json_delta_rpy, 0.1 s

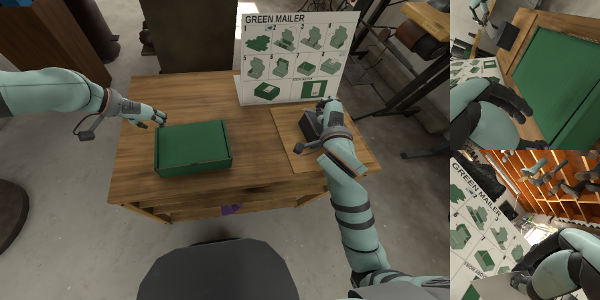R 509 -342 166, 72 -24 -65, 60 -25 76, 0, tips 13 36 103, 18 45 104, 3 47 104. L 536 143 121, 26 -4 -97, -2 100 -4, 32, tips 13 -17 104, 18 -62 105, 4 -62 105. Base. Head -8 46. Camera 204 -11 535, 48 -10 -87, -13 -99 4

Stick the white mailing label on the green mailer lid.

{"right": {"position": {"x": 2.4, "y": 8.5, "z": 2.9}, "rotation": {"roll": 2.4, "pitch": -0.5, "yaw": 2.9}}}
